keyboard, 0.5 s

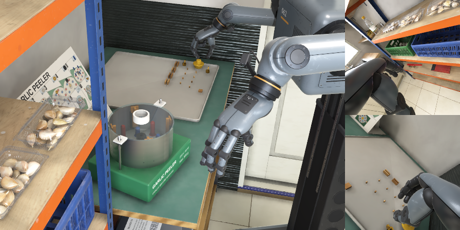R 158 851 1806, -1 100 0, -100 -1 4, 27, tips 17 24 124, 25 69 125, 6 68 124, -13 40 67. L 136 573 757, 0 100 1, 77 -1 64, 96, tips 17 13 122, 29 -106 123, 6 -107 125, -18 -107 121. Base. Camera 958, 2 54 84, 100 -3 0

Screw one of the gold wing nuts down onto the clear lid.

R> d27 f26 w26 e2
